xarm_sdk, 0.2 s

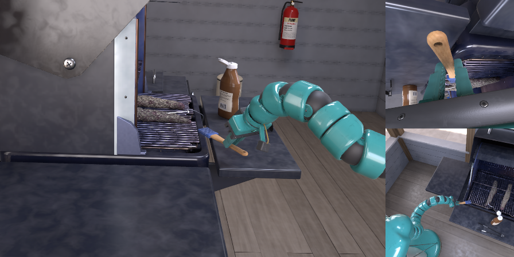R 574 -386 64, 34 -58 -74, 86 51 0, 16. Camera 775 859 543, -7 -94 -33, -100 5 6
arm.set_servo_cartesian([573.7, -385.9, 64.0, -179.9, 42.1, 120.8])
arm.set_gripper_position(122)

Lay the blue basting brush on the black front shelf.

arm.set_servo_cartesian([537.7, -424.6, 61.3, -179.9, 42.2, 117.2])
arm.set_gripper_position(0)
